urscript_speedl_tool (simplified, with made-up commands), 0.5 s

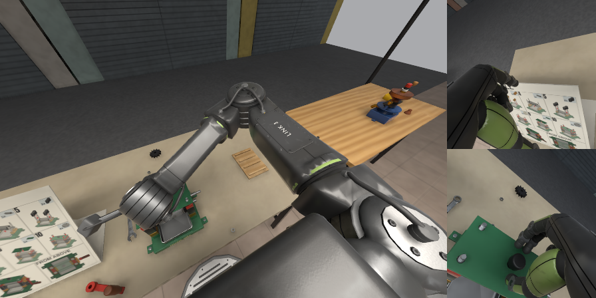R -191 439 200, -1 100 4, -46 -4 89, 38, tips 15 21 124, 23 74 125, 6 73 125, -10 40 66, -21 39 59. L -476 264 109, 0 100 0, 89 0 -46, 71, tips 15 12 123, 15 -105 124, 6 -43 76, -10 -40 66, -21 -39 60. Base. Head -28 47. Camera 1422, 0 73 68, 100 0 0

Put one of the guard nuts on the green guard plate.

right: speedl(in_tool([-0.036, 0.006, -0.050, 0.00, 0.01, 0.07]), a=5)
right: rq_move(154)
right: set_thumb([0.000, 0.000, 0.000])
right: set_index([0.000, 0.000, 0.000])
right: set_middle([0.000, 0.000, 0.000])
right: set_ring([0.000, 0.000, 0.000])
right: set_little([0.000, 0.000, 0.000])
left: speedl(in_tool([0.098, 0.013, 0.031, 0.00, 0.00, 0.02]), a=5)
left: rq_move(129)
left: set_thumb([0.000, -0.034, -0.002])
left: set_index([0.000, 0.035, -0.003])
left: set_middle([0.000, 0.000, 0.000])
left: set_ring([0.000, 0.000, 0.000])
left: set_little([0.000, 0.000, 0.000])
set_base([0.000, 0.000, 0.000])
set_head([0.00, 0.00])
